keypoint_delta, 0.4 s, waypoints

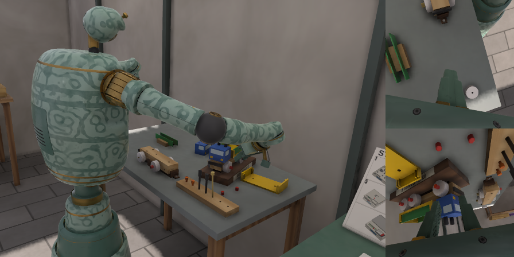R 213 505 1210, -38 71 59, -84 0 -54, 31. L -300 435 1706, 6 94 -34, -99 0 -16, 0. Base. Camera 658, 1 31 95, 100 -4 0

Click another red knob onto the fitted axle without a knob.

R499635511499501500499501500 L501500500 B500500500
